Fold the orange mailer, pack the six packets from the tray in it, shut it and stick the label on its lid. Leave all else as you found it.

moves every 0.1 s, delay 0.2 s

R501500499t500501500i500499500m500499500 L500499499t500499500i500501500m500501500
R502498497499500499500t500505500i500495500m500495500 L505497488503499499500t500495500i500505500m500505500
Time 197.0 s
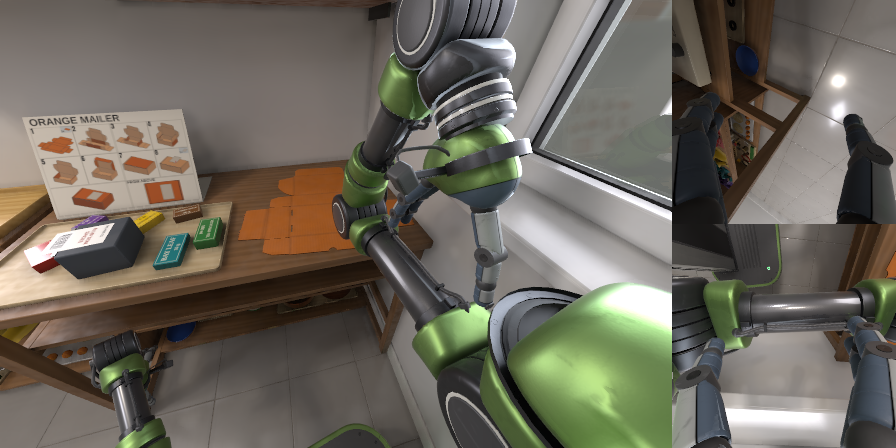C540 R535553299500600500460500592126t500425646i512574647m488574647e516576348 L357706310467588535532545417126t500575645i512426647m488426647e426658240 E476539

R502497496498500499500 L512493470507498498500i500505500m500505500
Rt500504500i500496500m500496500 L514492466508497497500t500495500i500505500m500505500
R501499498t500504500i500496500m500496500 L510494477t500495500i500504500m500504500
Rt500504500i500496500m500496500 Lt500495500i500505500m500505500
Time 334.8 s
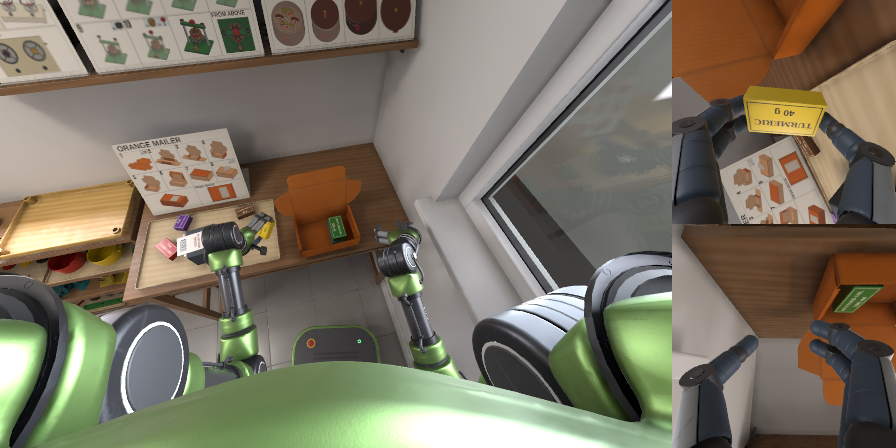C560 R549669341485571569405508471055t500463645i512535646m488535647e567652218 L440677345531561573452576456069t500543645i512457647m488457647e449656232 E498560

L545501510506555527500
L545502512506555527500
L546503512506555528500
L547505512506555529500
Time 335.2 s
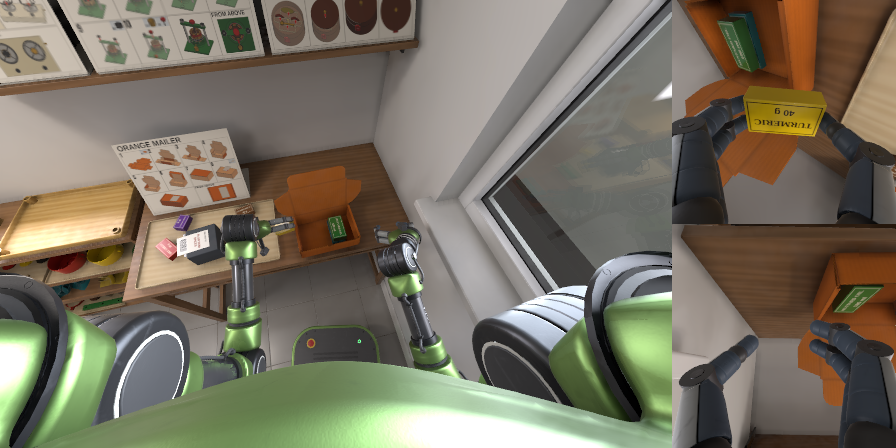C560 R549669341485571569405508471055t500463645i512535646m488535647e567652217 L457677347551572548416553510069t500543645i512457647m488457647e448656237 E498560

L548507512506554530500
L549507512506554530500
L550507512505554530500
L548507511505550529500
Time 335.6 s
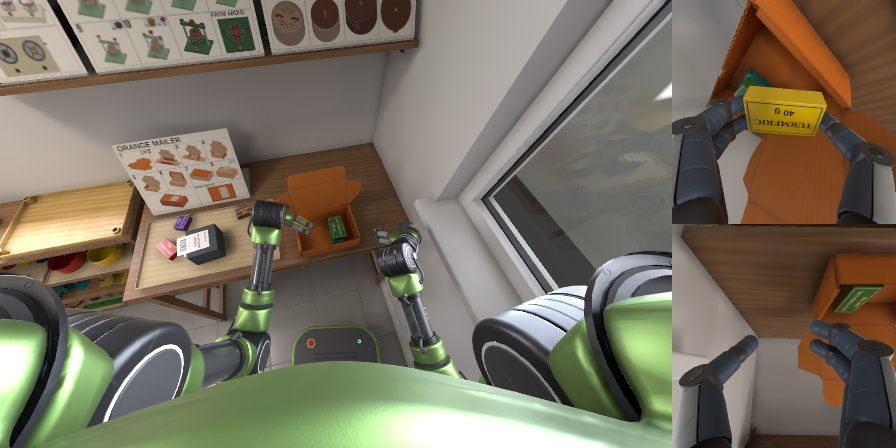C560 R549669341485571569405508471055t500463645i512535646m488535647e567652217 L474680352544588519430521568069t500543645i512457647m488457647e448656247 E498560

L533504507504534520500
hold
L503499499501505502500
hold
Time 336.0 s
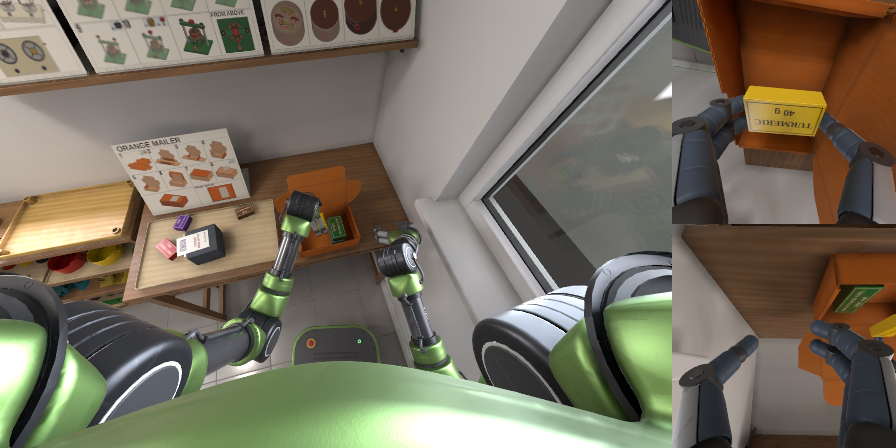C560 R549669341485571569405508471055t500463645i512535646m488535647e566652217 L488682355520598505473501596069t500543645i512457647m488457647e453655257 E498560

hold
L499516499
L500531499
L500541499
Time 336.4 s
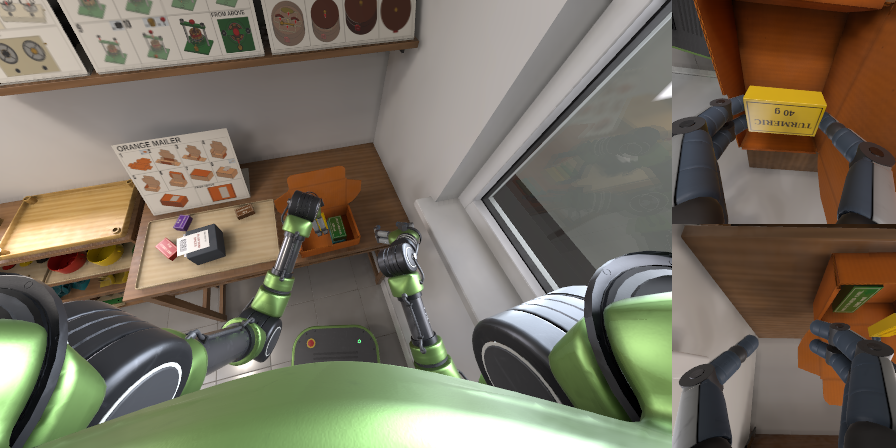C560 R549669341485571569405508471055t500463645i512535646m488535647e567652217 L488683355520598505475500597069t500543645i512457647m488457647e453655258 E498560

L500539499
L499536499
L499531498
L499524499
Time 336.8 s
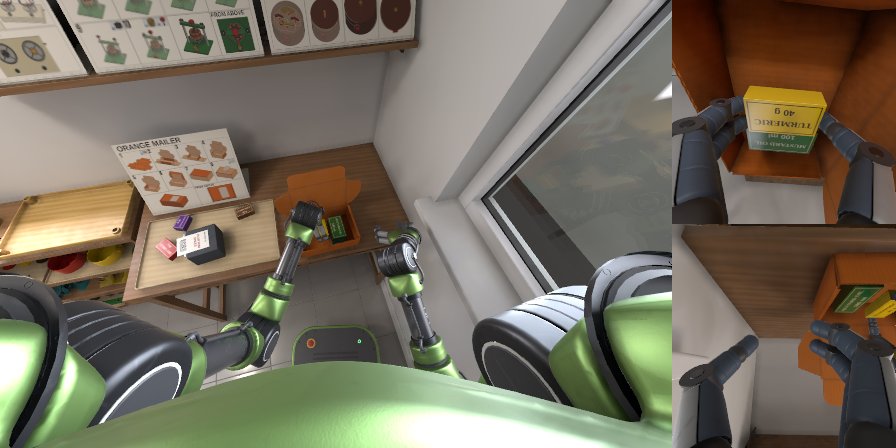C560 R549669341485571569405508471055t500463645i512535646m488535647e566652217 L488697355520598505475500597069t500543645i512457647m488457647e452655255 E498560

L500516499
L500509499
hold
hold
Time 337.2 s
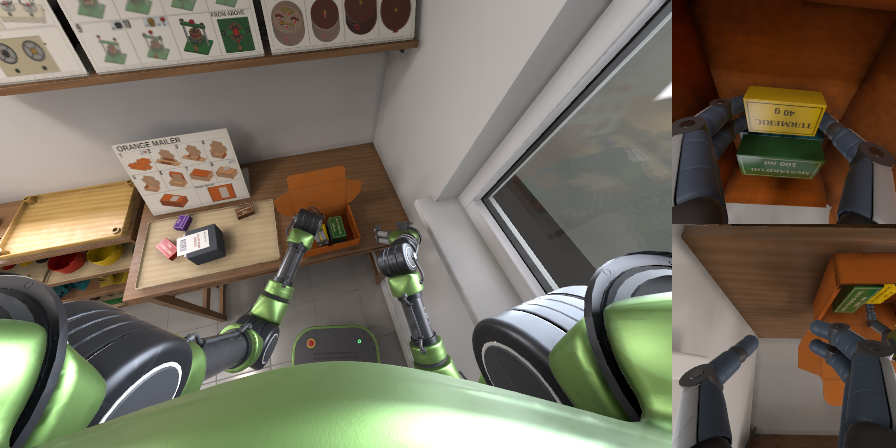C560 R549669341485571569405508471055t500463645i512535646m488535647e566652217 L488705355520598505475500597069t500543645i512457647m488457647e452655254 E498560

hold
Lt500487499i500511499m500512499
Lt500499500i500500501m500500501
L500499499t500501500i500498500m500498500
Lt500502500i500497500m500497500
Lt500503500i500497500m500497500
Lt500505500i500496500m500496500
Li500498500m500498500
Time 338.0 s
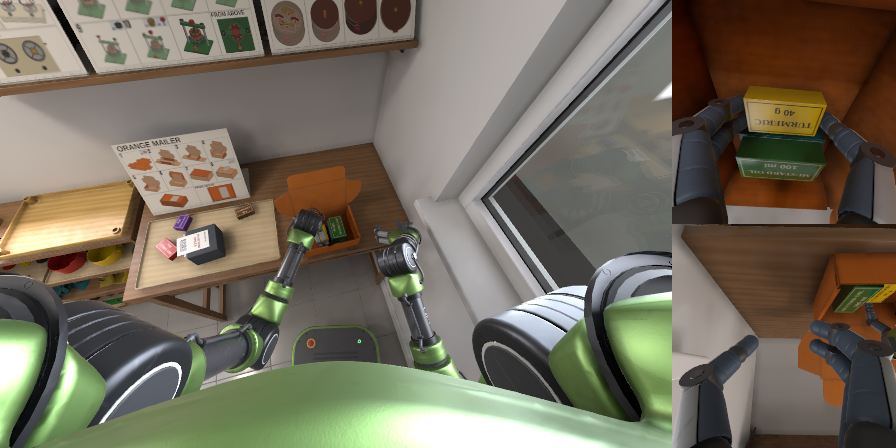C560 R549669341485571569405508471055t500463645i512535646m488535647e566652217 L488706355520598505475500597074t500546645i512454647m488454647e452656254 E498560

hold
L499495500
L499486500
L500470500
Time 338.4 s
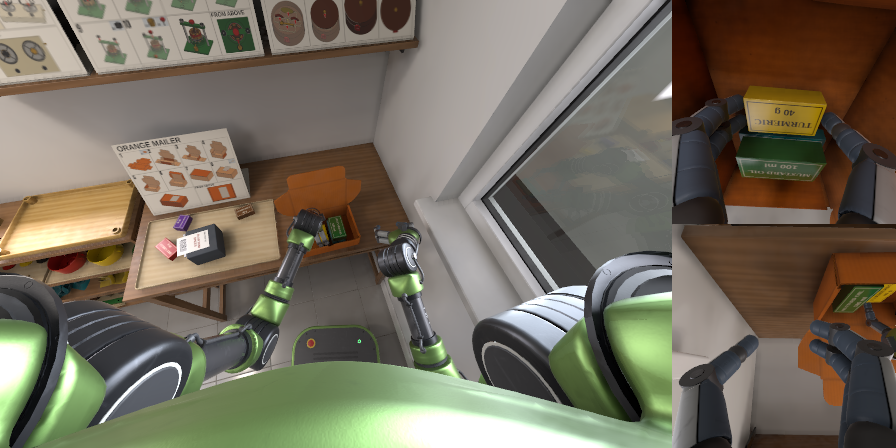C560 R549669341485571569405508471055t500463645i512535646m488535647e566652217 L488705355520598505475500597081t500550645i512452647m488452647e452656254 E498560

L500453499
L493446497500496500500
L479452494499490501500
L460467489498480502500
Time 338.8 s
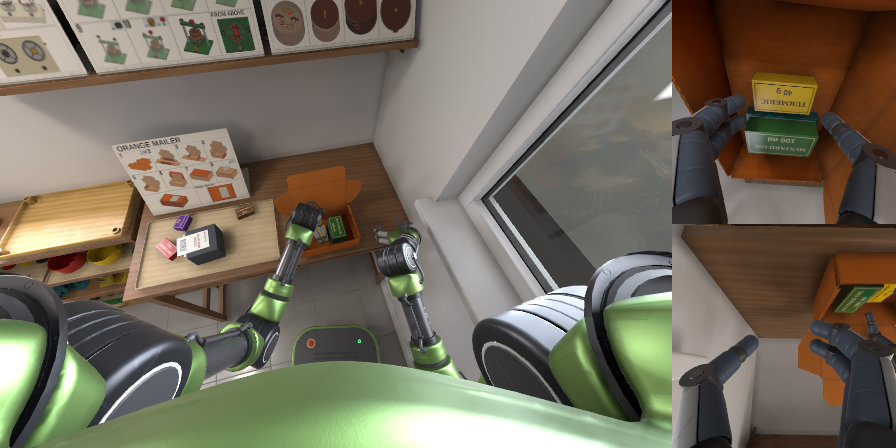C560 R549669341485571569405508471055t500463645i512535646m488535647e566652217 L488694355520598506474500597081t500550645i512452647m488452647e452655255 E498560

L442483485498471503500
L429493482498465504500
L424498480497462504500
L423500482496461504500
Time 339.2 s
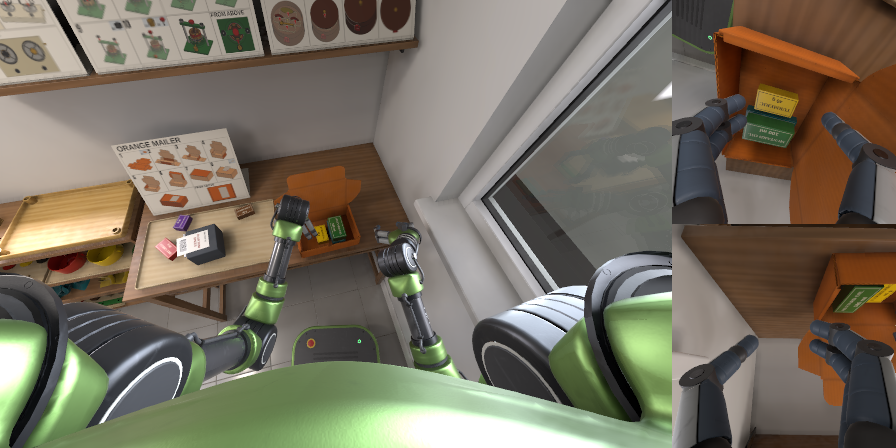C560 R549669341485571569405508471055t500463645i512535646m488535647e566652217 L473683351516598509450500587081t500550645i512452647m488452647e451656253 E498560

L425501486496460504500
L429501499496460504500
L434500516495460503500
L439500535495461502500
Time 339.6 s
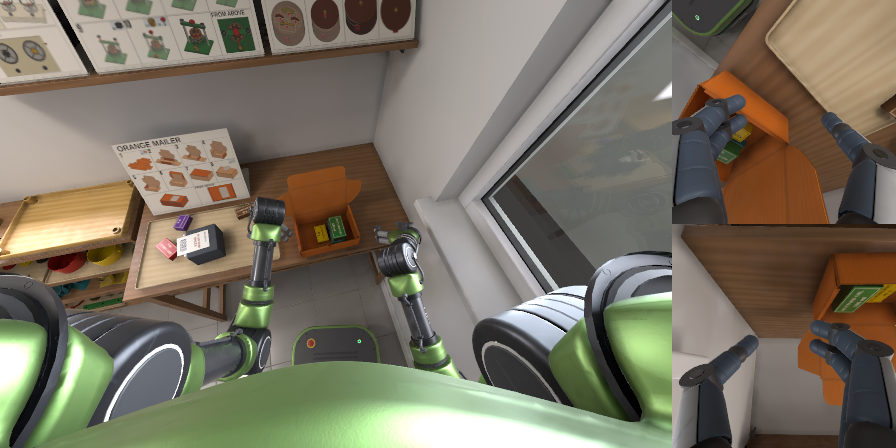C560 R549669341485571569405508471055t500463645i512535646m488535647e567652218 L445683346508599511415501553081t500550645i512452647m488452647e448656250 E498560

L444500550495461502500
L447500558495461502500
L448499561495461501500
L452502557495462500500
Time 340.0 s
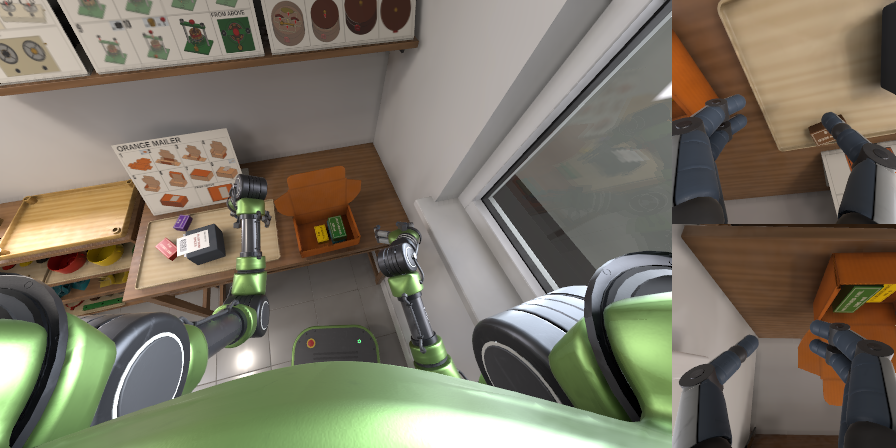C560 R549669341485571569405508471055t500463645i512535646m488535647e567652217 L424683359502600507400501507081t500550645i512452647m488452647e446653268 E498560

L458509550496465500500
L468520536497473500500
L479530522499485501500
L490530510
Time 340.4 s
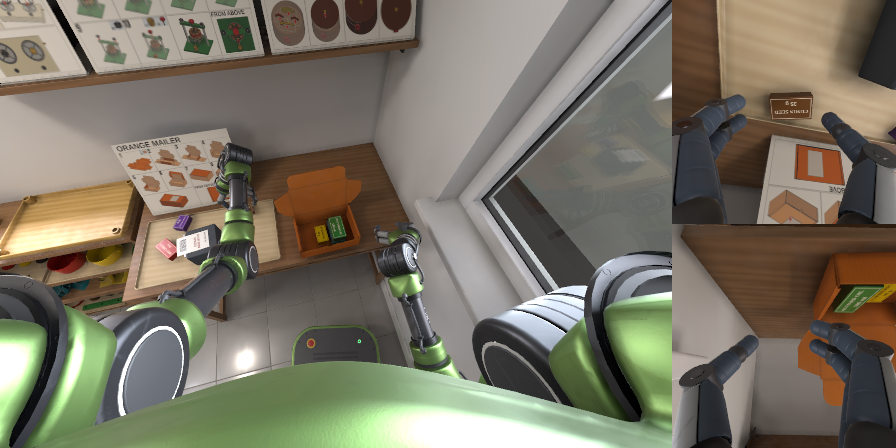C561 R549669340485571569405508471055t500463645i512535646m488535647e567652217 L407685379501600500408501461081t500550645i512452647m488452647e438637298 E498560

L497519503
hold
L501501499
hold
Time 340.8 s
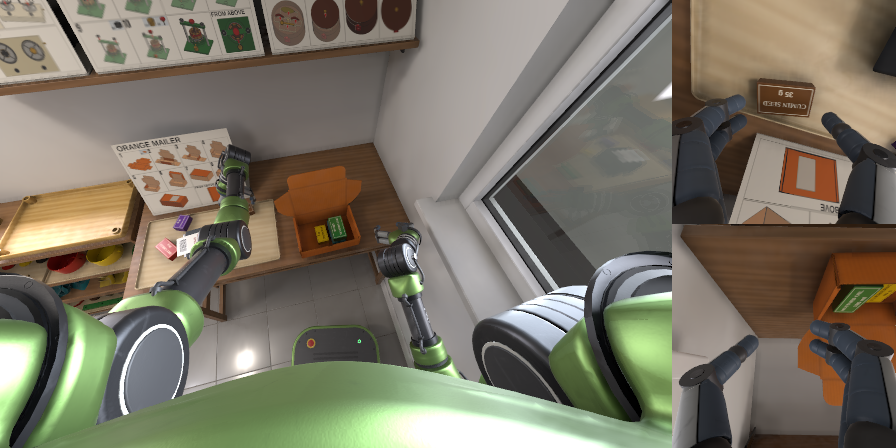C561 R550669340485571569405508471055t500463645i512535646m488535647e567652217 L403694383500600499411500454081t500550645i512452647m488452647e435628307 E498560

hold
L501512500t500506501i500494500m500494500
L501523500
L501528499t500504500
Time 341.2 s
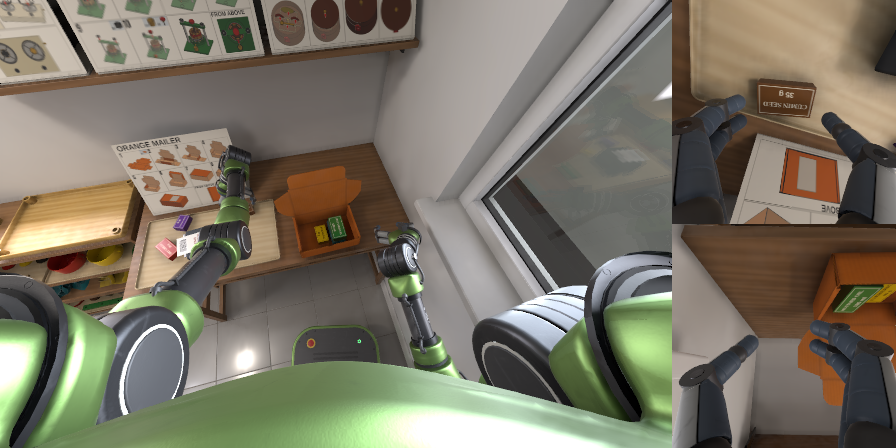C561 R549669340485571569405508471055t500463645i512535646m488535647e567652217 L403695384500600500411500454081t500550645i512452647m488452647e435628307 E498560

L500524499
L500516498
hold
hold
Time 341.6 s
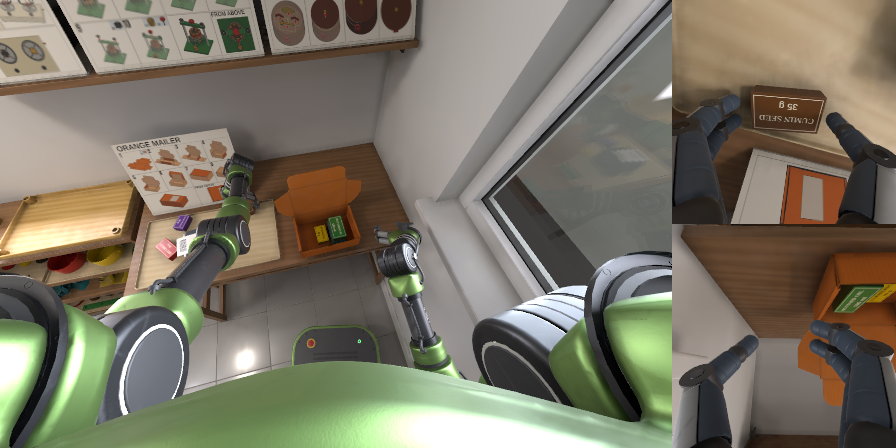C561 R549669340485571569405508471055t500463645i512535646m488535647e567652217 L403705383500600499411500454092t500555646i512446647m488446647e435625310 E498560

Lm500499500
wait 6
Lt500491500i500508500m500507500
L500499499t500488500i500511500m500511500
Lt500488500i500511500m500511500
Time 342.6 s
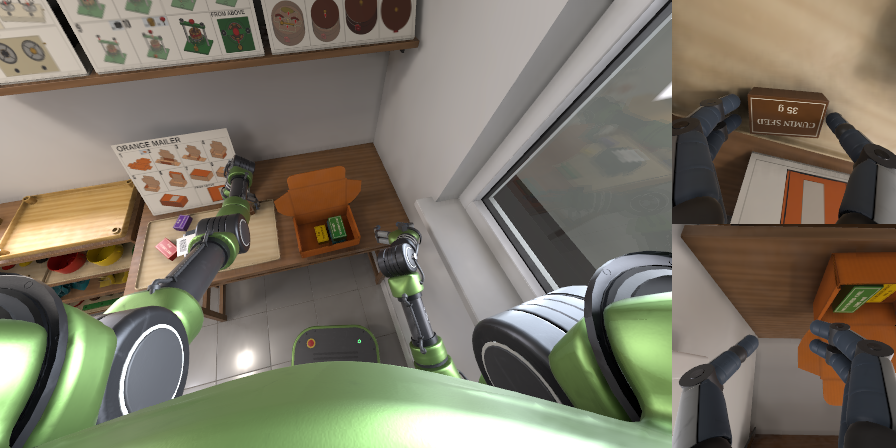C561 R549669340485571569405508471055t500463645i512535646m488535647e567652217 L403706384500600500411500454092t500555645i512446647m488446647e434625310 E498560

Lt500495500i500510500m500511500
Lt500501500i500499500m500504500
L500499498t500489499i500507499m500506499
Lt500476496i500514498m500513498
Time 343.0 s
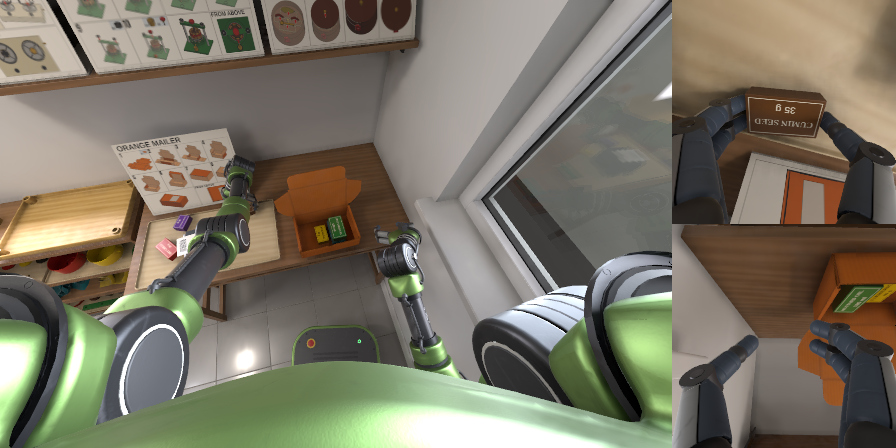C561 R549669340485571569405508471055t500463645i512535646m488535647e567652217 L403706384500600500411500454072t500545645i512456647m488456647e434624310 E498560

Lt500467493i500523497m500521497
L500499499t500470494i500523497m500522497
L500500499i500525496m500524496
Lt500473495i500524497m500523497
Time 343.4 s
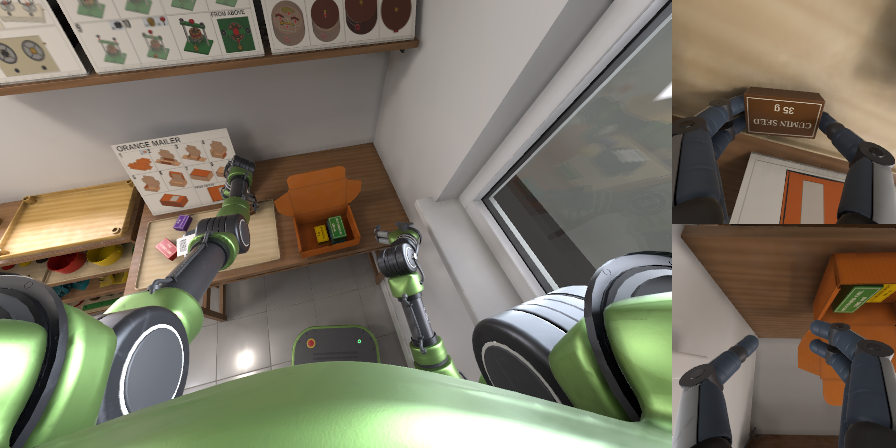C561 R550669340485571569405508471055t500463645i512535646m488535647e567652217 L403706383500600500411500454068t500541645i512456647m488456647e434625310 E498560

L501500499t500474495i500523497m500522497
L501495499t500475495i500522497m500521497
L501485499t500476495
L500469499i500521497
L500452499t500477496m500520498
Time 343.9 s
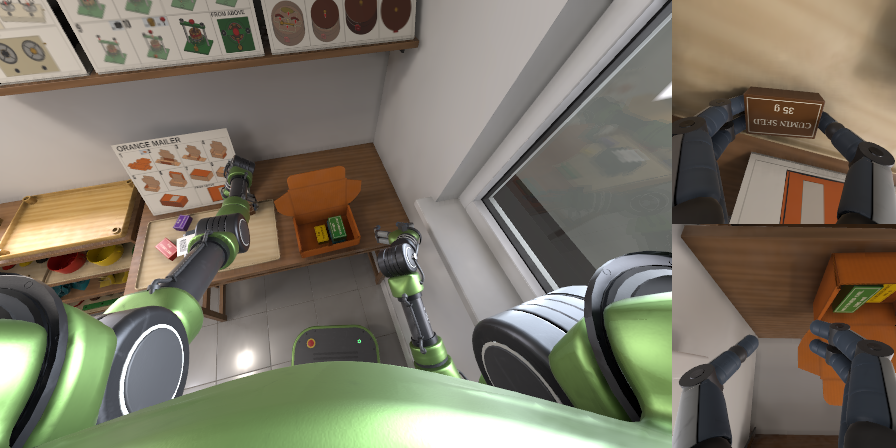C560 R549669340485571569405508471055t500463645i512535646m488535647e567652217 L403706384500600500411500454068t500541645i512456647m488456646e434625310 E498560

L504445494500504500500
L511447485500510500500
L522458472500518500500
L532470459499527500500
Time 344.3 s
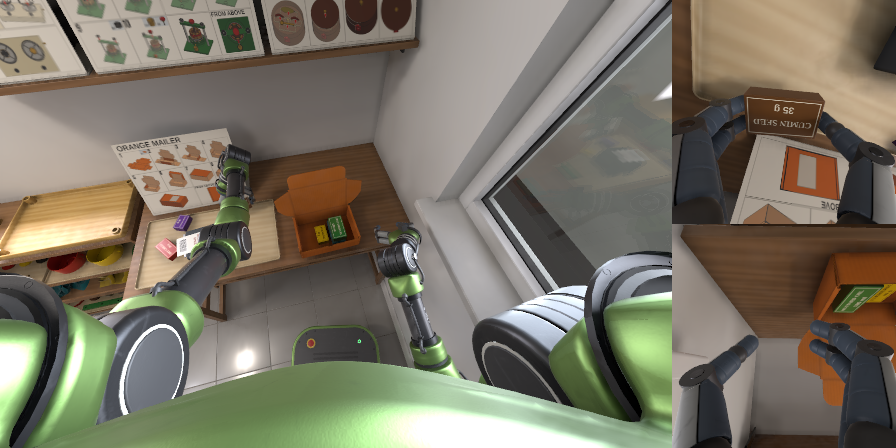C561 R550669340485571569405508471055t500463645i512535646m488535647e567652217 L403691383500600500411500455068t500541645i512456647m488456647e435629306 E498560

L540480450499534500500
L544488446499538500500
L545493445499539500500
L545496445499539500500
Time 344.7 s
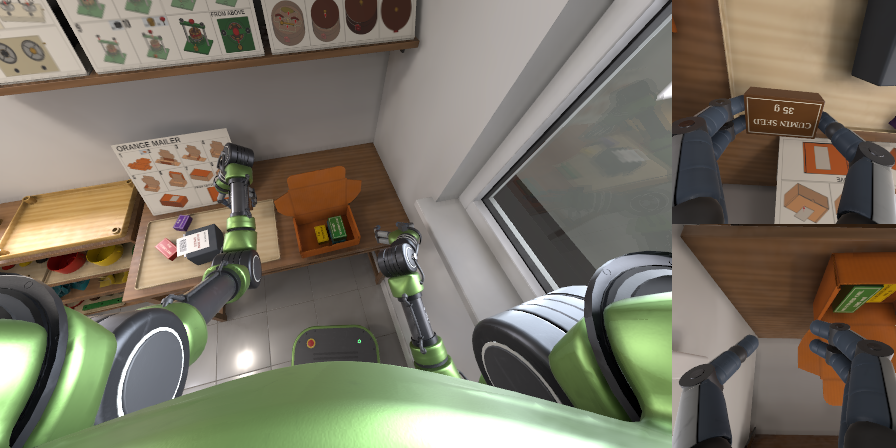C561 R549669340485571569405508471055t500463645i512535646m488535647e567652217 L413679371500600500401500483068t500541645i512456647m488456647e441642290 E498560

L546498450499539500500
L548499459500539500500
L553501473500538499500
L559502488500538499500
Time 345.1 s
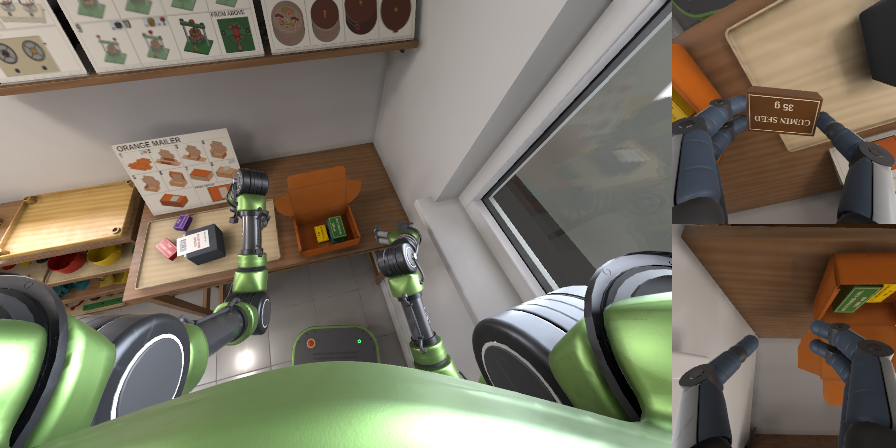C560 R549669341485571569405508471055t500463645i512535646m488535647e567652217 L429677352499600500405499531068t500541645i512456647m488456647e447653267 E498560

L564504501499538499500
L566508509499538499500
L567512513500538499500
L567515515500538499500
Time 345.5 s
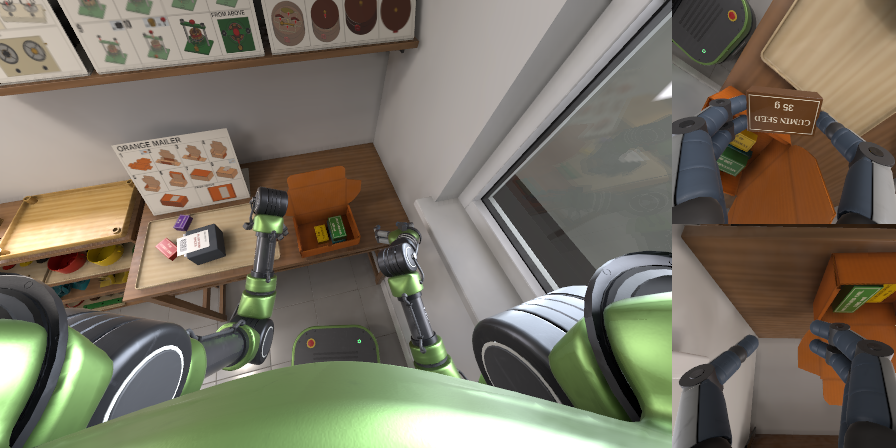C560 R549669341485571569405508471055t500463645i512535646m488535647e567652218 L450677346499600500430499572068t500541645i512456647m488456647e450655255 E498560

L554513512501530499500
L532507507501517499500
hold
L502500500500502499500
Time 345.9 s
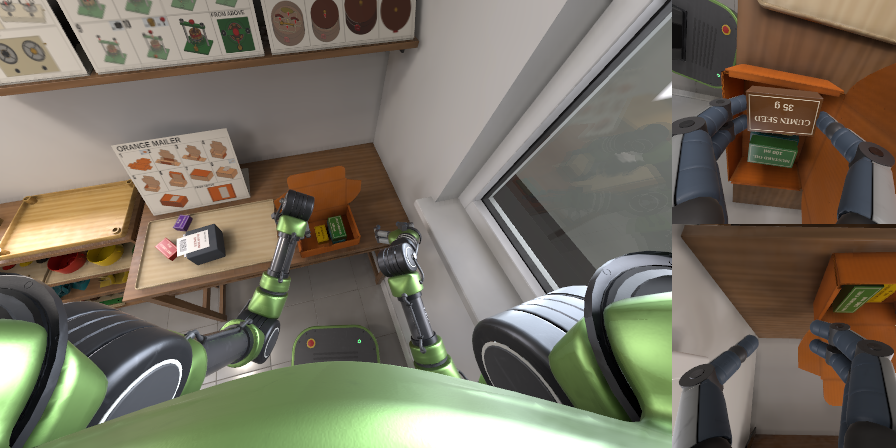C560 R549669341485571569405508471055t500463645i512535646m488535647e566652217 L473682351499600499469500595068t500541645i512456647m488456647e453655257 E498560

hold
L499500499500500499500
hold
L500508499
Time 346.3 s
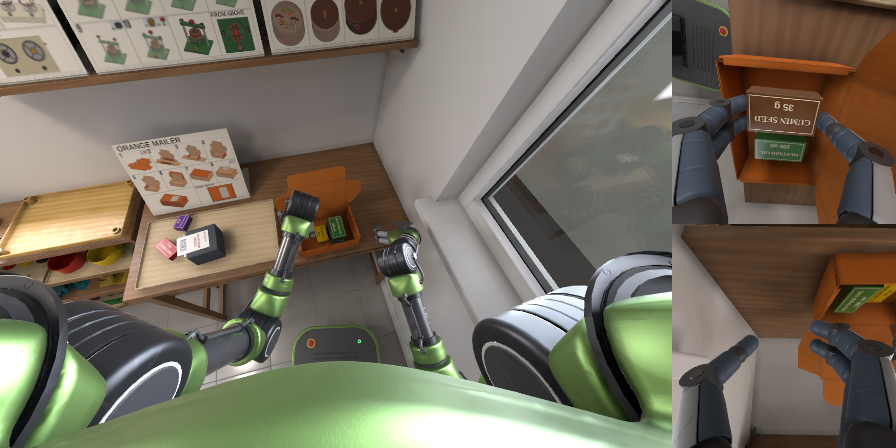C560 R549669341485571569405508471055t500463645i512535646m488535647e566652217 L476683352500600500475500597068t500541645i512456647m488456647e453655258 E498560

L500523499
L500535499
L500540499
L500538499
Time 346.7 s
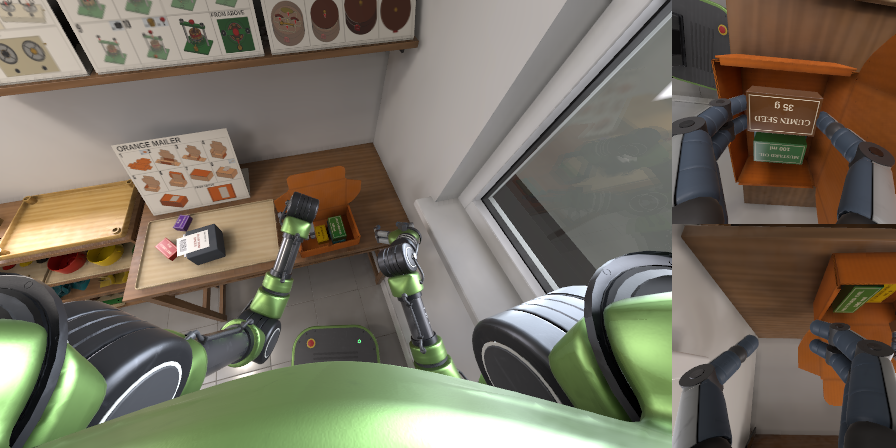C560 R549669341485571569405508471055t500463645i512535646m488535647e566652217 L476686352500600500475500597068t500541645i512456647m488456647e453655257 E498560

L499534499
L499527499
L499520499
L500513499
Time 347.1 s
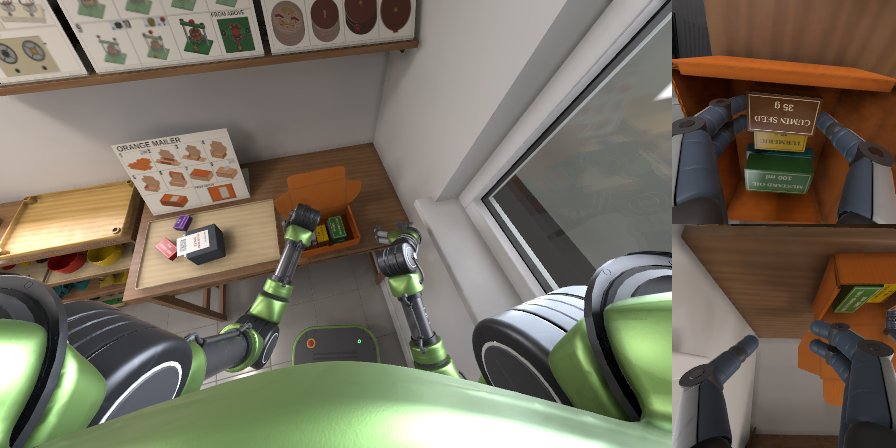C560 R549669341485571569405508471055t500463645i512535646m488535647e566652217 L476700352500600500475500597068t500541645i512456647m488456647e452655254 E498560

hold
hold
hold
hold
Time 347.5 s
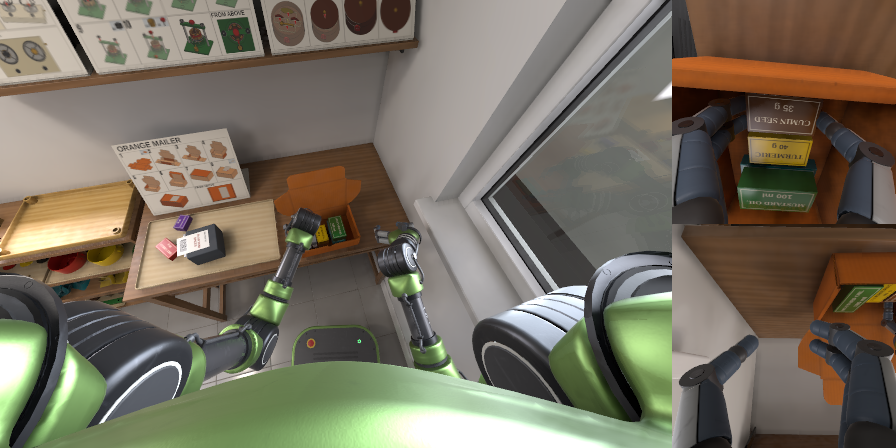C560 R549669341485571569405508471055t500463645i512535646m488535647e566652218 L476705352500600500475500597068t500541645i512457646m488456647e451656254 E498560

Lt500489499i500510500m500510500
Lt500501500i500501500m500501500
Lt500502500i500499500m500499500
Lt500502500i500498500m500498500
Lt500502500i500497500m500497500
Lt500506500i500495500m500495500
